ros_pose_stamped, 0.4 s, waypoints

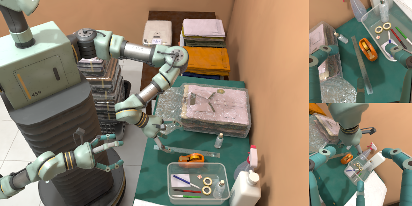R 433 109 276, 22 97 -14, 97 -20 14, 97, tips 0 -61 147, 47 27 147, -47 27 147. L 468 338 188, 48 58 -66, 75 -66 -3, 98, tips 0 61 147, 48 -27 147, -48 -27 147. Camera 938 -85 1101, -55 39 -74, 58 81 0
right_pose: {position: {x: 0.4327, y: 0.1087, z: 0.2762}, orientation: {x: -0.553, y: -0.511, z: -0.543, w: 0.371}}
right_gripper: {position: 0.0973}
right_thumb: {thumb_x: 0.0000, thumb_y: -0.0611, thumb_z: 0.1467}
right_index: {index_x: 0.0472, index_y: 0.0272, index_z: 0.1468}
right_middle: {middle_x: -0.0471, middle_y: 0.0272, middle_z: 0.1468}
left_pose: {position: {x: 0.4683, y: 0.3383, z: 0.1876}, orientation: {x: -0.831, y: -0.371, z: -0.372, w: 0.183}}
left_gripper: {position: 0.0983}
left_thumb: {thumb_x: 0.0000, thumb_y: 0.0613, thumb_z: 0.1470}
left_index: {index_x: 0.0477, index_y: -0.0275, index_z: 0.1469}
left_middle: {middle_x: -0.0479, middle_y: -0.0273, middle_z: 0.1469}

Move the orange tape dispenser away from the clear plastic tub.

right_pose: {position: {x: 0.4336, y: 0.1487, z: 0.1677}, orientation: {x: -0.462, y: -0.607, z: -0.551, w: 0.339}}
right_gripper: {position: 0.0790}
right_thumb: {thumb_x: 0.0000, thumb_y: -0.0480, thumb_z: 0.1468}
right_index: {index_x: 0.0404, index_y: 0.0235, index_z: 0.1468}
right_middle: {middle_x: -0.0403, middle_y: 0.0235, middle_z: 0.1468}
left_pose: {position: {x: 0.4705, y: 0.3386, z: 0.1689}, orientation: {x: -0.740, y: -0.549, z: -0.375, w: 0.102}}
left_gripper: {position: 0.0795}
left_thumb: {thumb_x: 0.0000, thumb_y: 0.0480, thumb_z: 0.1470}
left_index: {index_x: 0.0404, index_y: -0.0236, index_z: 0.1469}
left_middle: {middle_x: -0.0409, middle_y: -0.0237, middle_z: 0.1469}
